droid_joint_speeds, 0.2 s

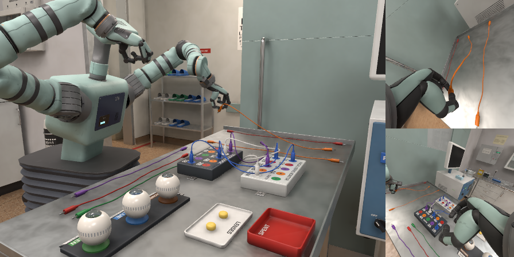R joints 112 113 -47 124 -83 88 -145, 380 -240 1191, 0 50 -87, 100 -1 0, 10, tips 14 23 90, 15 56 91, 5 36 63. L joints 136 61 -106 112 119 -106 145, 532 170 1007, -2 4 -100, -79 -62 0, 1, tips 15 -30 90, 15 -50 91, 6 -38 52. Torso joints 156. Base. Camera 767 -1026 1194, -28 94 -21, 96 28 0

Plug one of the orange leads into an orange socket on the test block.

[0.00, 0.00, 0.00, 0.00, 0.00, 0.00, 0.00, 0.88, 0.000, 0.000, 0.000, 0.000, 0.000, 0.000, 0.000, 0.000, 0.000, -0.14, -0.04, 0.35, 0.11, -0.49, 0.48, -0.04, 1.00, 0.002, -0.018, -0.010, 0.005, 0.017, -0.012, 0.000, 0.000, 0.000, 0.000, 0.000, 0.000, 0.00]
